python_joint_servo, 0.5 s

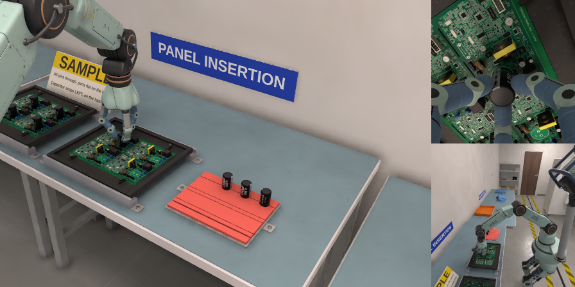R joints -18 44 74 -2 55 79, 563 190 64, -1 1 -100, 50 -87 -1, 20, tips 0 -18 146, 15 8 146, -16 9 146. Torso joints 274. Base. Camera -161 -539 682, 72 44 -54, 54 -84 4
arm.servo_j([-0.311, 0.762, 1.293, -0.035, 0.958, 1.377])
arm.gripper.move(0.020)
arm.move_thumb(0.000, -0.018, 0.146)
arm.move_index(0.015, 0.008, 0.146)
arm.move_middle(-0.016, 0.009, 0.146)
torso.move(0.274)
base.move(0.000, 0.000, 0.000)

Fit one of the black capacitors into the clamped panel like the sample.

arm.servo_j([-0.311, 0.765, 1.294, -0.036, 0.955, 1.377])
arm.gripper.move(0.029)
arm.move_thumb(0.000, -0.024, 0.146)
arm.move_index(0.020, 0.011, 0.147)
arm.move_middle(-0.020, 0.011, 0.146)
